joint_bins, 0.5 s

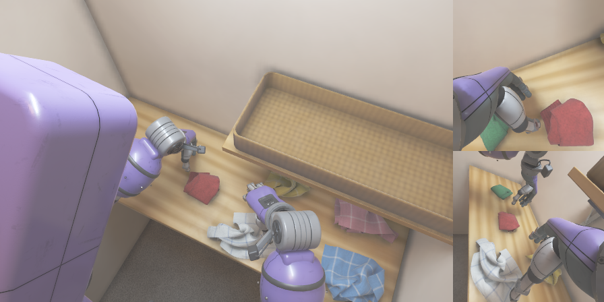R joints 23 20 -6 128 44 -97 -21, 380 -130 962, 0 0 -100, 65 76 0, 96, tips 15 -12 123, 21 106 124, 4 107 125, -13 107 122. L joints 39 13 -26 100 5 -99 44, 475 125 890, -23 -7 -97, -92 -32 24, 48, tips 15 -17 124, 21 -79 125, 4 -81 125, -13 -83 122. Torso joints 505. Base. Camera 132 -212 1748, 42 26 -87, 44 -90 -5

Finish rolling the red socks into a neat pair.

128 128 128 129 128 128 128 255 128 128 128 128 128 128 128 128 128 128 128 128 157 125 97 89 167 131 134 126 128 124 128 128 130 128 128 129 128 128 129 128 128 128 128 128
